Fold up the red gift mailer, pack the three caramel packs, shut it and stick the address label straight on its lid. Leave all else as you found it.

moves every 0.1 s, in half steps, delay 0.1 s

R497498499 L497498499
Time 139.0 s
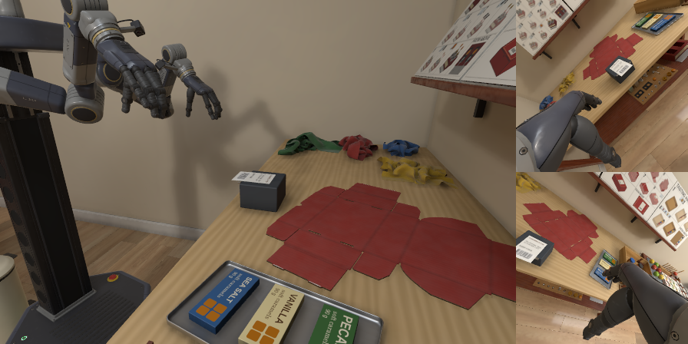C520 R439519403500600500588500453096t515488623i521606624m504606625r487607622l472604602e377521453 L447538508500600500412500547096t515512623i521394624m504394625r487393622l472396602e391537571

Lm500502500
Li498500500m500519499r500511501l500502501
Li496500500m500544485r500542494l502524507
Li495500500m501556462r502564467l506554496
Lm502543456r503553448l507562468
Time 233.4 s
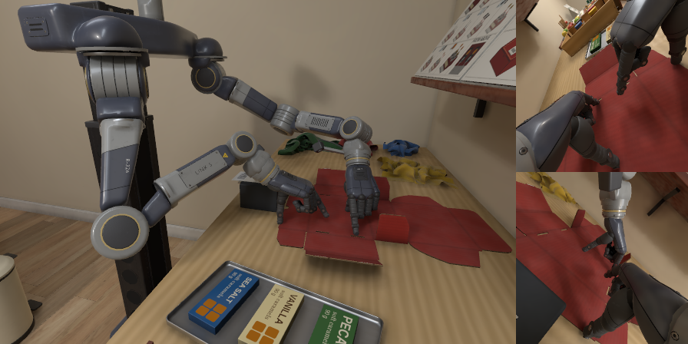C520 R527587410521598498597479491070t515489623i515606624m506544574r490540566l478539560e436569362 L559591413501600499510501599073t513513621i515392623m506456575r490459566l479461560e523542503

Rt500499499
Rt500501500 Lt505496501i501499499
Rt500502501 Lt506496502
Rt500503501
Lt504496502
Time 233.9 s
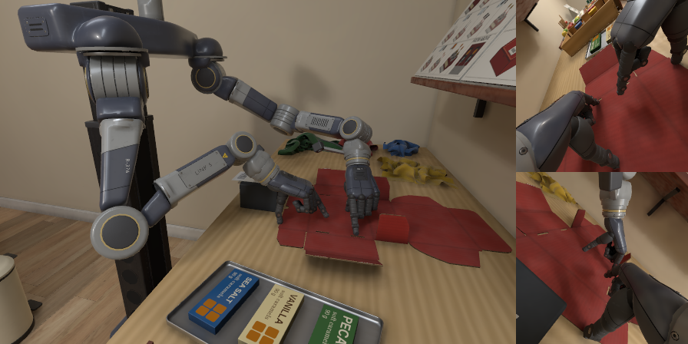C520 R526588410521598498597479491070t515489622i515606624m506544574r490540566l478539560e436569362 L559591413501600499510501599074t513513621i515392623m506456575r490459566l479461560e523542503

Lt501495501
Lt504496501
Lt506496501
Rt501502501 Lt505496502
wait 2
Lt506496502
Lt502495501
Lt507496501
Lt506496501
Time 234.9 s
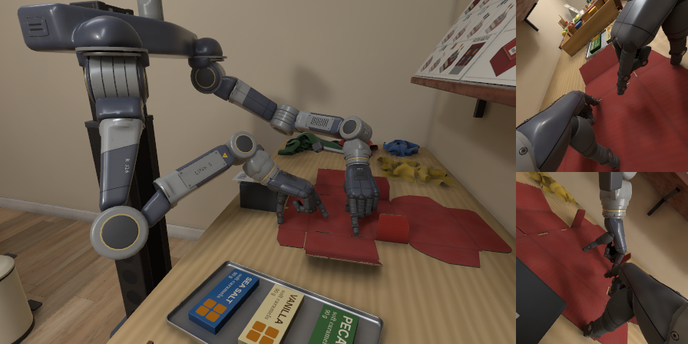C520 R526587410521598498597479491069t516491623i515606624m506544574r490540566l478539560e436569362 L559591413501600499510500600074t512513622i515392623m506456575r490459566l479461560e523542503

Lt502495502
hold
Lt506496502i502500500
Rt500501500 L496530509t505496502
Lt507496502
Lt506496501
Lt504495501
Lt501495501
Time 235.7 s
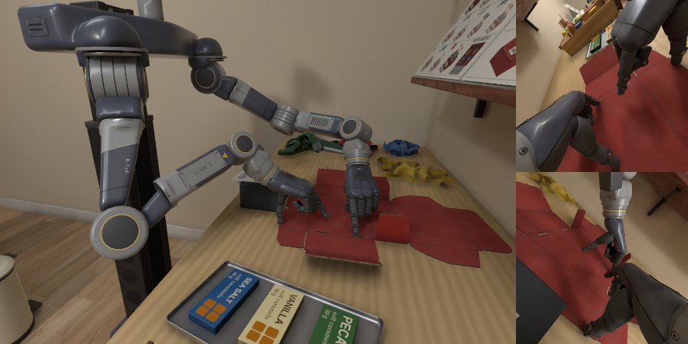C520 R526587410521598498597479491069t515491623i515606624m506544574r490540566l478539560e436569362 L559591413501600499510500600074t513513622i515392623m506456575r490459566l479461560e523542503

Lt504496501
Lt505496502
Lt506496502
Li501499499
Li501499499
hold
hold
Rt501501500
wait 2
Rt500502501
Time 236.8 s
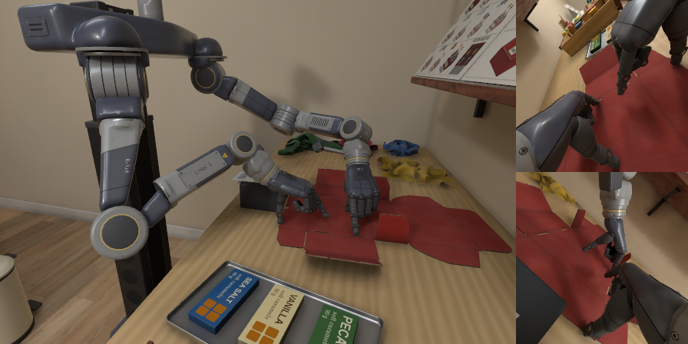C520 R526587410521598498597479491069t515491623i515606624m506544574r490540566l478539560e436569362 L559591413501600499510501599074t513513621i515392623m506456575r490459566l479461560e523542503

hold
hold
Rt501502500
hold
hold
hold
hold
hold
hold
hold
Rt500502501
hold
hold
hold
hold
Rt500501500
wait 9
Rt501501500
hold
hold
hold
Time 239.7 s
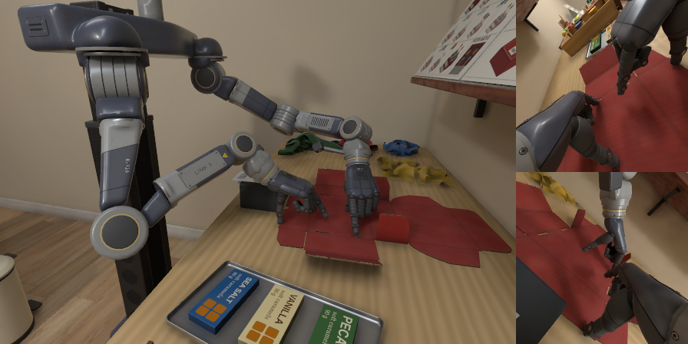C520 R526587410521598498597479491069t516491623i515606624m506544574r490540566l478539560e436569362 L559591413501600499510501599074t513513621i515392623m506456575r490459566l479461560e523542503

hold
hold
hold
Rt500501500
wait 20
Lt506496502
hold
Rt501501500
Lt504495501i502500499
hold
Lt505496501
hold
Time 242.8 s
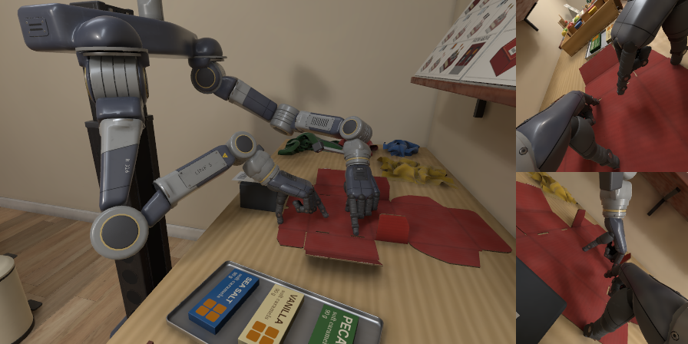C520 R526588410521598498597479491069t516491622i515606624m506544574r490540566l478539560e436569362 L559591413501600499510500600074t513513621i515392623m506456575r490459566l479461560e523542503

Lt505496502
Rt500508504i500492502 Lt504496502
R503494501t500515501i500484501 Lt504495502
R501486502t500518495i500484498 Lt504495501
R498490501t500507498i500488493 Lt506496501
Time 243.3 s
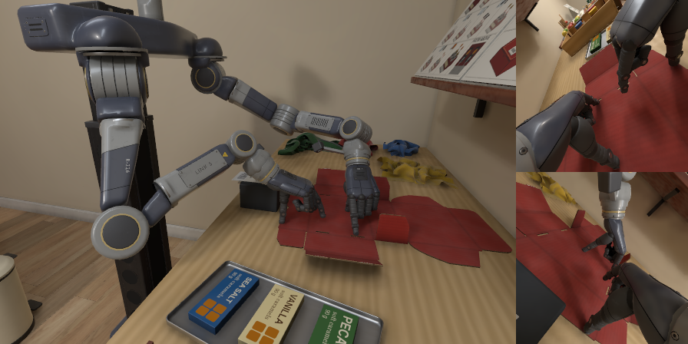C520 R526586410521598498597479491055t515498625i515593626m506544574r490540566l478539560e436569362 L559591413501600499510501600074t513513621i515392623m506456575r490459566l479461560e523542503

R492498502t500490501i501488483 Lt505495502
R490502503500498500500t501493502i500491498r500500499l501500499 Lt501495502i501500500
R490502503501498502500t500490498i499502501r499500500l501500500 Lt506496502
R492502502499498503500t500505499i500499494r500500501 Lt502495501
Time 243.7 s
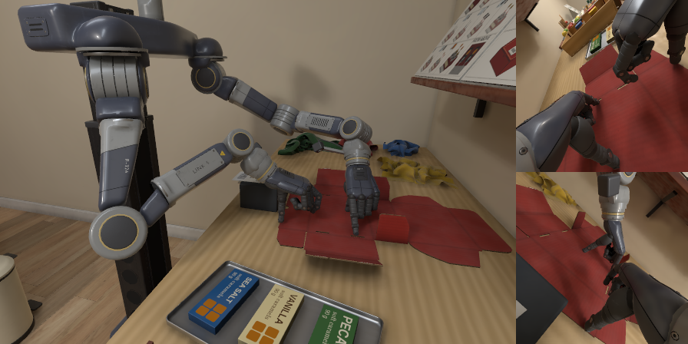C520 R525586410521598498597479492049t515498626i515580616m506544574r490540566l479539559e435569362 L559591413501600499510501600074t512513621i515392623m506456575r490459566l479461560e523542504

R492504502499498503500t500506498i500500492r500500501 Lt506496501
R490504503t500508497i501498493
R489504502501498502500t500507492i501500497
R489504502500498504500t500511485 Lt504495502
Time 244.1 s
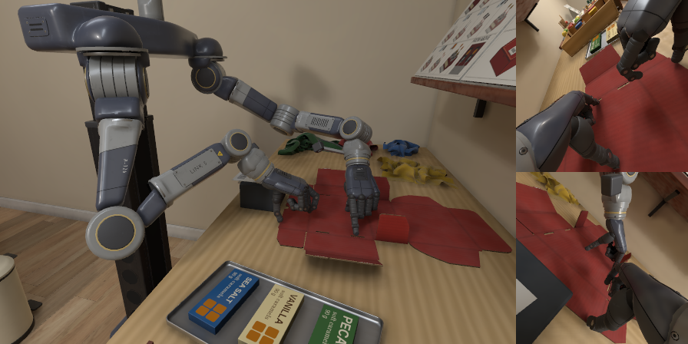C520 R523587411520598498598480493042t515505623i515580610m506544574r490540567l479539560e434569362 L559591413501600499510501599074t513513621i515392623m506456575r490459566l479461560e523542504

R490504503t501516490i500494499m500500499r500500499l500500499
R490504503501498502500t501518500i502486496m500500497r500500497l500500497 Lt506496502
R492504502501498502500t500497501i500501500m500500501r500500499l500499500 Lt505495502
R492504502499498503500t500495495m500500501r500500501l500500501
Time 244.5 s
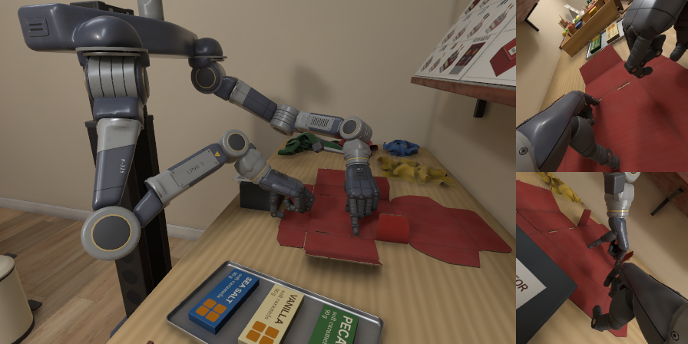C520 R520587411518598499598482494020t516522615i517570606m506544572r490540565l479539558e433569361 L559591413501600499510501600074t513513621i515392623m506456575r490459566l479461560e523542504

R490504503 Lt502495502
R490504503499498503500i499503500
R490504503t500500497
R495502503501500502500 Lt506496502
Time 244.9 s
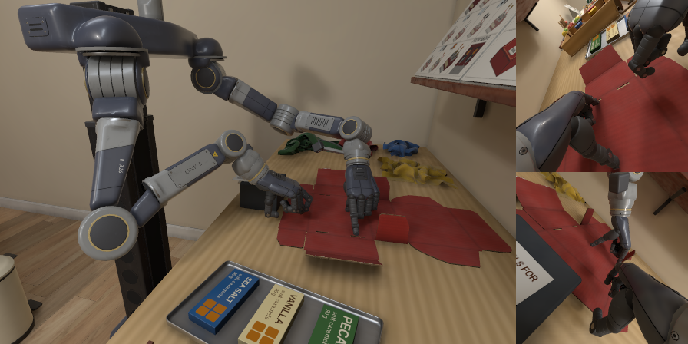C520 R518588411516599498599484496031t516515608i516579608m506544574r490540566l479539560e432568360 L559591413501600499510501600074t512513621i515392623m506456575r490459566l479461560e523542504

Lt507496502
Lt506495501
hold
R500502500 Lt506495501
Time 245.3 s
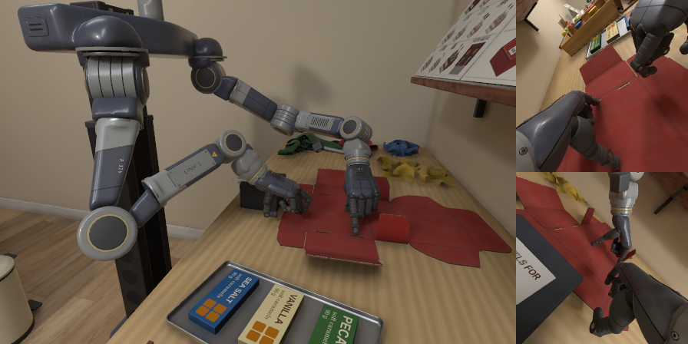C520 R518588412515599499599485495030t516516607i516579608m506544574r490540566l479539560e432568360 L559591413501600499510500600074t513513621i515392623m506456575r490459566l479461560e523542503

R500514500500500504500 Lt505495502
R502526499500500507500 Lt502495502
R503526501
R503520501
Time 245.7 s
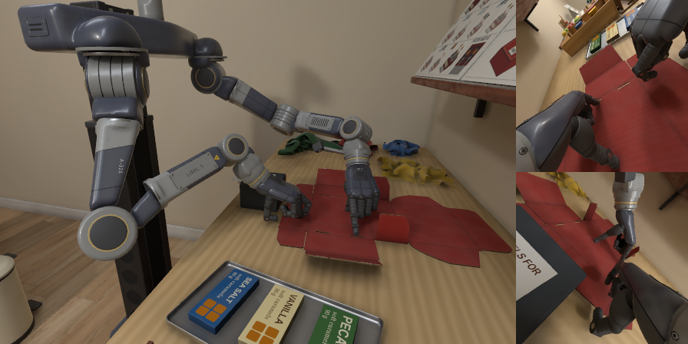C520 R518592411512599499599488496030t516516607i516579608m506544574r490540566l479539560e432568360 L559591413501600499510501600074t513513621i515392623m506456575r490459566l479461560e523542504

R502514499 Lt502495502
R503510501 Lt507496502i501501500
R508510498 Lt505496502i501501500
R512510497 Lt507496502
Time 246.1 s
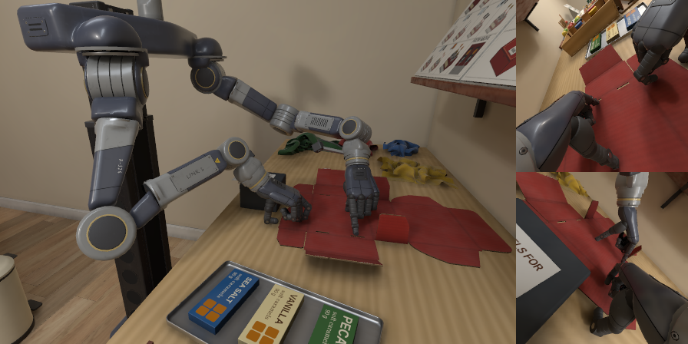C520 R518594412512599499599488496030t516516607i516579608m506544574r490540566l479539560e431568360 L559591413501600499510501600074t512513621i515392623m506456575r490459566l479461560e523542504

R514510496500500500500 Lt505495501
R514510496 Lt507495501
hold
Lt506496502
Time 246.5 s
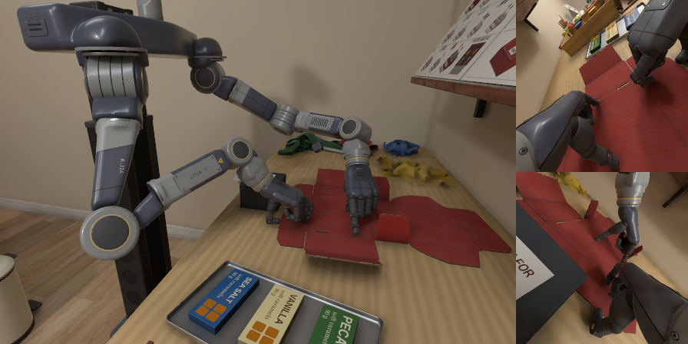C520 R519594411511599500599489496031t516515607i516579608m506544574r490540566l479539560e433569361 L559591413501600499510501599074t512513621i515392623m506456575r490459566l479461560e523542503

Rt500501500 Lt505495502i502500500
Lt502495502
Lt506495502
R505506497499500487500
R505500497498500473500 Lt505495502
R503492498496500465500t499502500 Lt507496502i502500500
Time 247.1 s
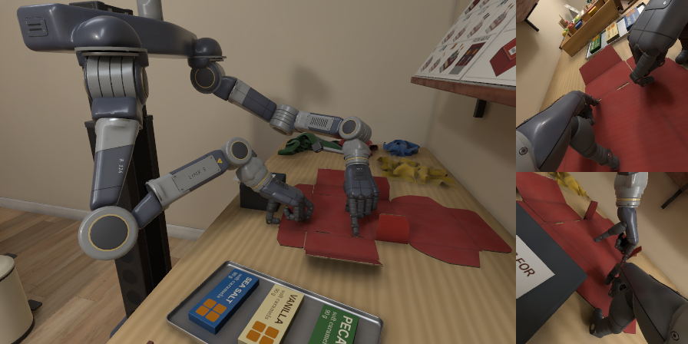C520 R519593411515599499599485496032t516514607i516579608m506544574r490540566l479539560e431569360 L559591413501600499510501600074t512513621i515392623m506456575r490459566l479461560e523542503

R502486499497500463500
R503474498499500466500t498503499 Lt505495502
R510462497499500475500t498504498 Lt506495501
R525454495499500491500t498505498 Lt504495501
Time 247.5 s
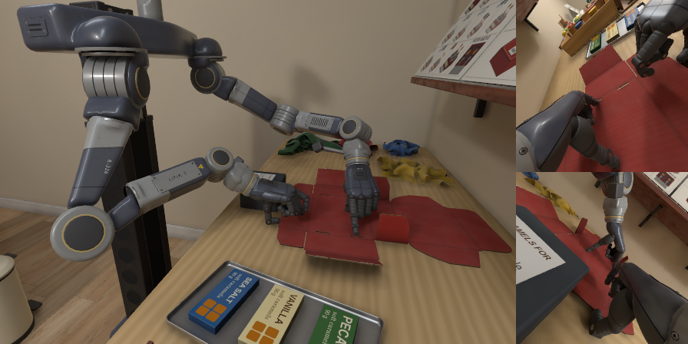C520 R519589411539592498592461496033t517513609i516579608m506544574r490540566l479539560e421566357 L559591413501600499510500600074t512513622i515392623m506456575r490459566l479461560e523542503

R537452492500500507500t498506497 Lt506495501i503500499
R540464493500500521500t500501499e572512516 Lt502495502
R539474491500500528500t501499500e594496499 Lt507495502
R530480496501500522500t501498501e579488493 Lt505495502
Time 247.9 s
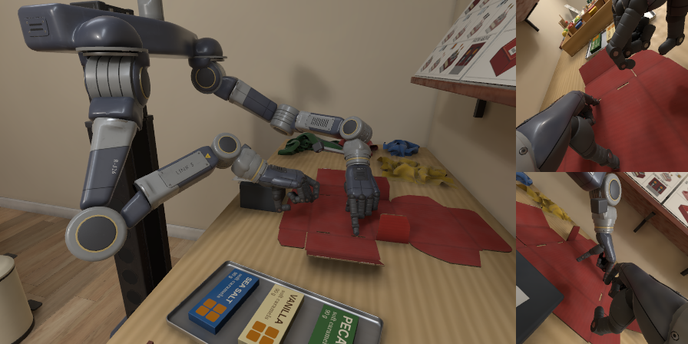C520 R526580409535594498593465496028t515518606i516579608m506544574r490540566l479539560e430568359 L559591413501600499510501600074t513513621i516392623m506456575r490459566l479461560e523542504

Lt506495502
R503496501 Lt504495502
R500498500500500500500t500499500 Li502499499
Lt506495501
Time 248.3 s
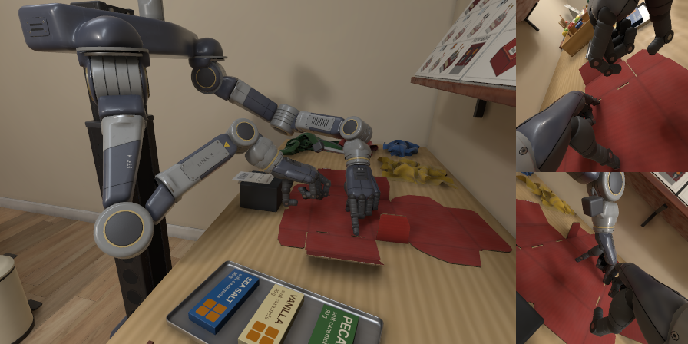C520 R529578409526597498597474496030t516516607i516579608m506544574r490540566l479539560e440566359 L559591413501600499510501600074t513513621i516392623m506456575r490459566l479461560e523542504

Lt504495501i502499499
R495504503 L494522510t503486504i500509502
R486510504 L494506510t503483503i500513503
R480512505 L495490507t503483502i500514503
